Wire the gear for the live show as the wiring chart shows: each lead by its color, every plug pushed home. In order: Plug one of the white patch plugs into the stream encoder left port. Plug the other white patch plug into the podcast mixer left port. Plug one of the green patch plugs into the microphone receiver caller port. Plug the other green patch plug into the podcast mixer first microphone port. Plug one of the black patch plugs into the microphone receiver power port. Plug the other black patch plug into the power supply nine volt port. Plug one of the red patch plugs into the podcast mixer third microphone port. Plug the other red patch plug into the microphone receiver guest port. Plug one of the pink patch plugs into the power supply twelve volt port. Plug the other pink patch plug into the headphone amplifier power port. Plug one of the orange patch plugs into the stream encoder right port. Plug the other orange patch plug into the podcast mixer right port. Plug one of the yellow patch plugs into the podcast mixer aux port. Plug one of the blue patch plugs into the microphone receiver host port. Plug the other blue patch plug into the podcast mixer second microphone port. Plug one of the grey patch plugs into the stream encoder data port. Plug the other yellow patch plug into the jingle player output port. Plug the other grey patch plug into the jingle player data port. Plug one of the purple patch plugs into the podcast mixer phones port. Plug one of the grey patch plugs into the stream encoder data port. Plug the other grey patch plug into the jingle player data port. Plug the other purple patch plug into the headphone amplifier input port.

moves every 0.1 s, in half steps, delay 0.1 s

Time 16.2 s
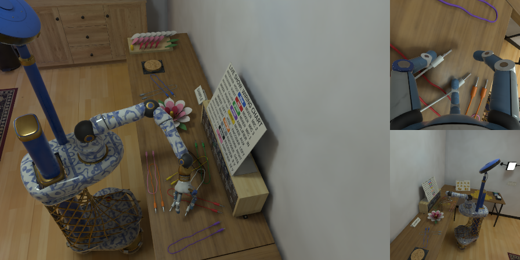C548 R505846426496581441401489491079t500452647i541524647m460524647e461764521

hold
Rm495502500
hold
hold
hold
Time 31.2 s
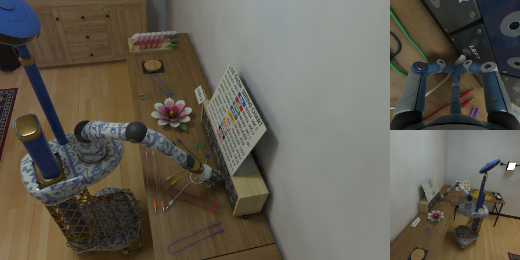C548 R550845469564576510551468420000t500491633i506503630m493506634e453739458

R517498504
R517500504
R519500505
R517500504
R514500503
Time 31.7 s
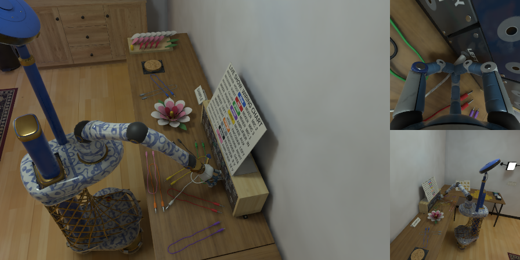C548 R553845469564576510551468420000t500491633i506503630m493506634e454740458

R514500503
R515500505
R515502505
hold
hold
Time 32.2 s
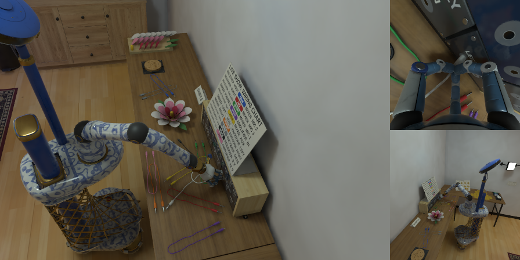C548 R554845469564576510551468420000t500491633i506503630m493506634e455741459

R507500501t500511493i491495494m514490488
R500500500t500501501i501501503m504496498
R500502500500502500500t500478511i521513514m482509510
R498500501t500465513i535521516m467518512
R486494497t500466510i538523515m465519511
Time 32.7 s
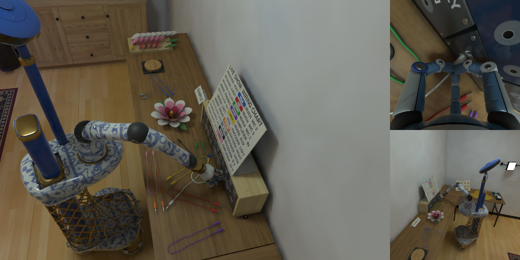C548 R553845469564576510550468420015t500480640i508504633m486509639e454740459

R474482494t500481503i542525512m478512504
R454454489499500503500i523514502m492504500
R442430485499500507500t500499499i516509500m498501500
R435416486500500511500t500498500i501500500
R433412485498502512500t500499500i494496500
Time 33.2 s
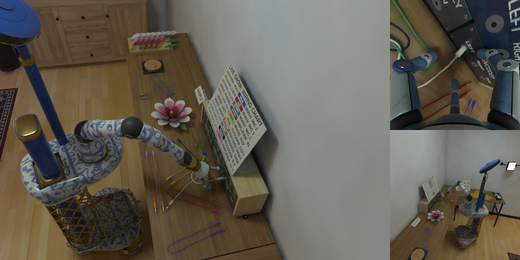C548 R542834467562578509551468420086t500453646i550529647m458524647e444725457

R435416484498510512500i492495500
R439424484500520511500
R456448488501530508500i497498500
R470470491500538504500
R480486493501540502500
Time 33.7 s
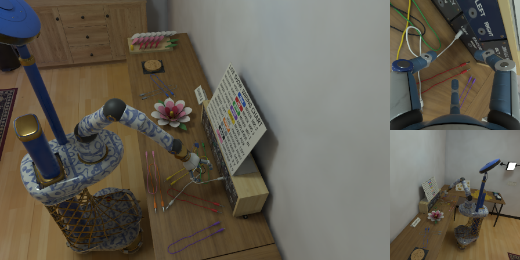C548 R528816463557582499539472412080t500452646i542524647m458524647e432709470

R484490494500540500500
R484492492500540500500
R484492494499542503500
R484494494499542503500
R486496493498542501500
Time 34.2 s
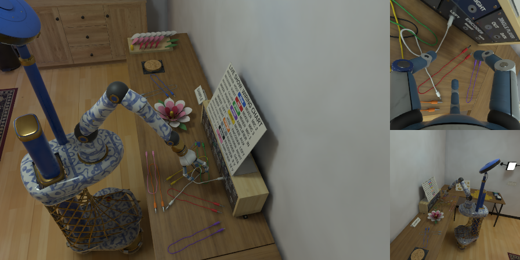C548 R524814460553583480507473404080t500452646i542524647m458524647e433707492

R484498492498540501500
R484498494498540501500
R484500494498540501500
R486502493498542501500
R486502493498540501500
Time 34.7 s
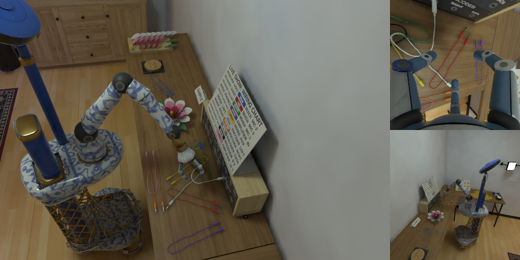C548 R519814458541583461469473409080t500452646i542524647m458524647e435712511

R484504494498540501500
R484506494498540501500
R484508494498540501500e515536541
R484510494500540500500
R484512494500540500500
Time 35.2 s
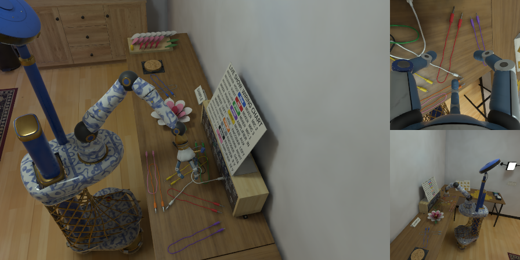C548 R515815456526583450442472423080t500452646i542524647m458524647e439721522

R485512495498540501500
R484514494498540501500
R484514494500538500500
R484516494501538502500
R484518494501540502500
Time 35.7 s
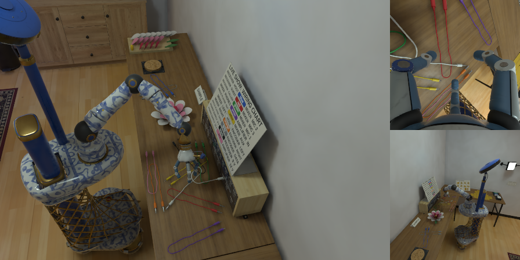C548 R510818454507583444419473449080t500452646i542524647m458524647e444731527

R486518493500540500500
R484518494500538500500
R484520494500538500500
R484520494501538502500
R484522494501540502500
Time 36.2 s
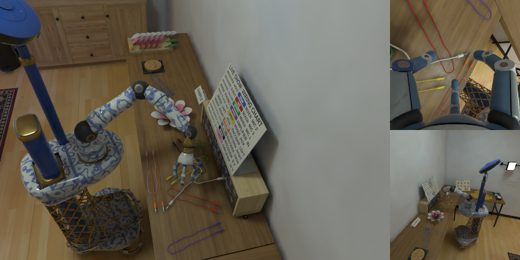C548 R506824453487583445406473480080t500452646i542524647m458524647e451741527

R484526492500540500500
R483530490500538500500
R478544479500532500500
R475558471500522500500
R478554473500512500500
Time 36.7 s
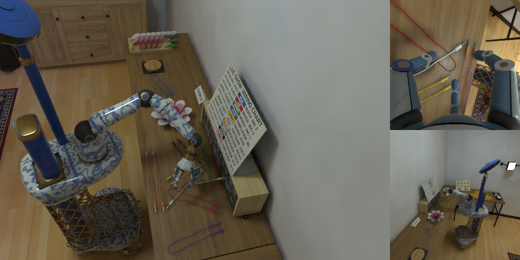C548 R500833449470583452405472512080t500452646i542524647m458524647e457751522

R483540479
R491520489
hold
R500500500
hold
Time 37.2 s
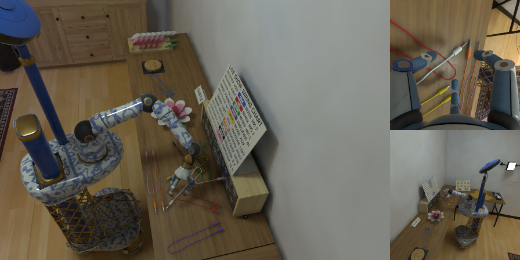C548 R497840446469583453405472515080t500452646i542524647m458524647e459753520

R499500498t500503500i498499500m502499500
R494504492t500508495i493496495m507496495
R489510485t500511491i490494491m510494491
R486514482501500502500t500512488i490494488m510494488
R486514482t500512491i490494490m510494490
R489514483i490495494m510494494
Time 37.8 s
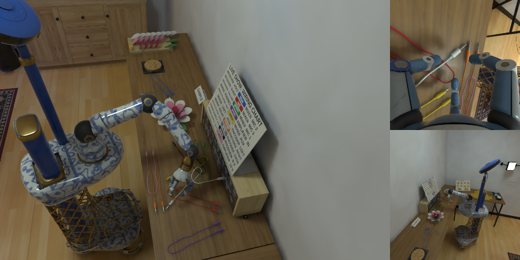C548 R495842442468583453405472515053t500466636i530517637m470517636e459754519

R489514485i490495498m510495498
R490512487500498500500t500502499i495497499m505497499
R492512486t500502500i496498500m504498500
R494514490t500505500
R494514492t500500499i495497498m505497498
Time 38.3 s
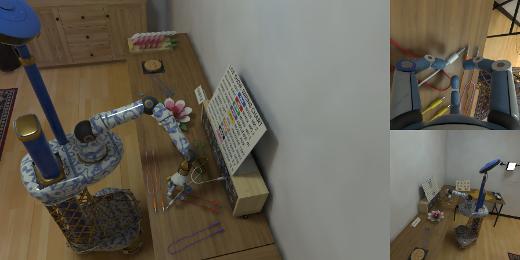C548 R492846439468583453405471514032t500474633i520512633m480512633e460755517

R496514495t500502500i499499500m501500500
R497514497t500502499i497498499m503498499
R499514498t500507497i494496496m506496496
R500512500t500501500i501500500m499500500
R500512500t500500501i503502501
